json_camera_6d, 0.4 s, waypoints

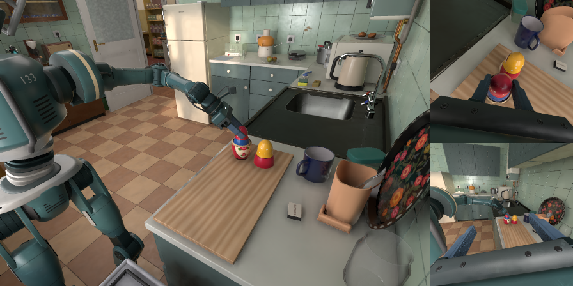R -368 -46 360, 68 -34 65, 71 9 -70, 110. L 99 -41 822, 73 63 27, -14 52 -84, 42. Camera 514, -4 -85 -52
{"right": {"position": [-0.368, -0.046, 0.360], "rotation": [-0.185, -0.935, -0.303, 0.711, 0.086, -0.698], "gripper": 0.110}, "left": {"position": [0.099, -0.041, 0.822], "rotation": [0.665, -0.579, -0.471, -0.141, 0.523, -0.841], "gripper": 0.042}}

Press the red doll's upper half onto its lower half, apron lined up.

{"right": {"position": [-0.368, -0.045, 0.360], "rotation": [-0.185, -0.935, -0.303, 0.711, 0.086, -0.698], "gripper": 0.110}, "left": {"position": [0.099, -0.041, 0.821], "rotation": [0.665, -0.579, -0.471, -0.141, 0.522, -0.841], "gripper": 0.059}}
